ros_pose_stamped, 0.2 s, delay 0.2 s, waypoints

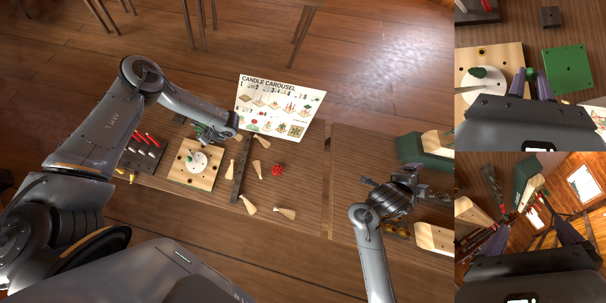R 620 -486 307, 73 -61 -31, 68 56 48, 94. L 455 328 122, 6 58 -81, 100 -8 2, 24. Base. Head 30 69. Camera 208 28 829, 31 18 -93, 50 -87 0
right_pose: {position: {x: 0.6196, y: -0.4862, z: 0.3072}, orientation: {x: 0.466, y: 0.661, z: -0.051, w: 0.585}}
right_gripper: {position: 0.0940}
left_pose: {position: {x: 0.4547, y: 0.3278, z: 0.1224}, orientation: {x: -0.699, y: -0.645, z: -0.232, w: 0.203}}
left_gripper: {position: 0.0239}
base: {forward: 0.0000, left: 0.0000, turn_left: 0.000}
head: {pan: 0.524, tilt: 1.200}

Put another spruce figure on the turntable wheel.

right_pose: {position: {x: 0.6193, y: -0.4862, z: 0.3067}, orientation: {x: 0.463, y: 0.664, z: -0.049, w: 0.585}}
left_pose: {position: {x: 0.3810, y: 0.2571, z: 0.1257}, orientation: {x: -0.699, y: -0.647, z: -0.227, w: 0.205}}
left_gripper: {position: 0.0181}
base: {forward: -0.0002, left: -0.0006, turn_left: 0.000}
